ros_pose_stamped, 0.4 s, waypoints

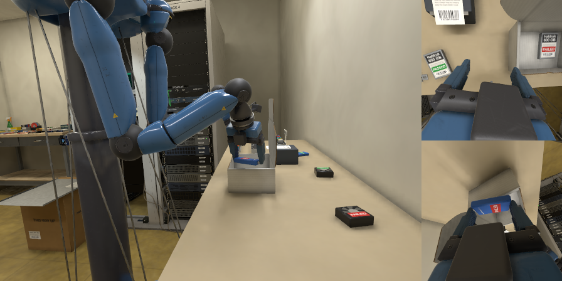R 439 -26 129, 9 41 -91, -94 33 5, 78. L 398 298 149, 41 -9 -91, -21 -98 0, 94. Base. Camera 455 -757 304, -18 97 -16, 98 17 -6
right_pose: {position: {x: 0.4395, y: -0.0258, z: 0.1287}, orientation: {x: -0.561, y: 0.799, z: 0.146, w: 0.161}}
right_gripper: {position: 0.0779}
left_pose: {position: {x: 0.3978, y: 0.2985, z: 0.1489}, orientation: {x: 0.972, y: -0.103, z: 0.212, w: 0.022}}
left_gripper: {position: 0.0938}
base: {forward: 0.0000, left: 0.0000, turn_left: 0.000}

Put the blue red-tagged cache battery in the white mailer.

right_pose: {position: {x: 0.4435, y: 0.1153, z: 0.1235}, orientation: {x: -0.675, y: 0.678, z: 0.206, w: 0.207}}
right_gripper: {position: 0.0681}
left_pose: {position: {x: 0.3979, y: 0.2986, z: 0.1489}, orientation: {x: 0.972, y: -0.103, z: 0.212, w: 0.022}}
base: {forward: 0.0000, left: -0.0001, turn_left: 0.000}
